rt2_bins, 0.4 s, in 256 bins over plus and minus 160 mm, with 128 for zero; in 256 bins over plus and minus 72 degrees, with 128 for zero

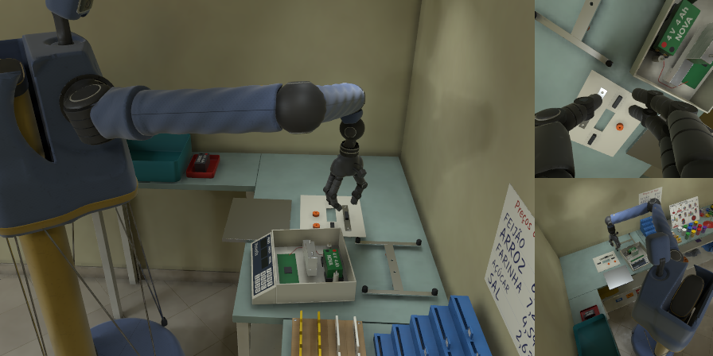R 775 -401 159, -5 0 -100, -100 2 5, 45, tips 0 -46 177, 15 22 178, -15 19 178. Base. Camera -78 -1553 1048, 39 78 -49, 89 -45 -1

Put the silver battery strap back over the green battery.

0 174 175 93 128 125 99 213 128 140 128 128 125 128 128 128 128 128 128 128
